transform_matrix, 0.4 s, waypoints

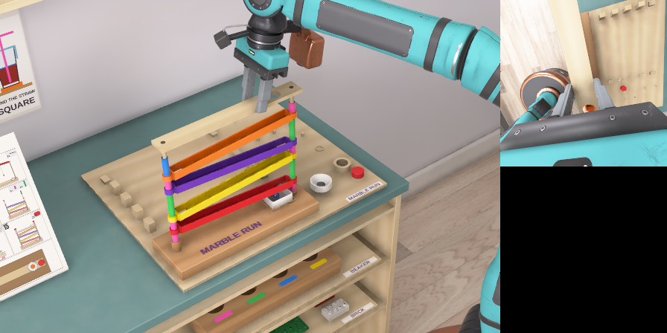R 532 221 313, 2 21 -98, 100 -7 0, 37. Camera -530 1051 1209, 63 -48 -62, -63 -77 -4
matrix: 0.067 0.998 0.018 0.532 0.976 -0.069 0.207 0.221 0.208 0.003 -0.978 0.313; gripper: 0.037

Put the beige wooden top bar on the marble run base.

matrix: 0.067 0.998 0.016 0.531 0.976 -0.069 0.208 0.220 0.209 0.002 -0.978 0.293; gripper: 0.027
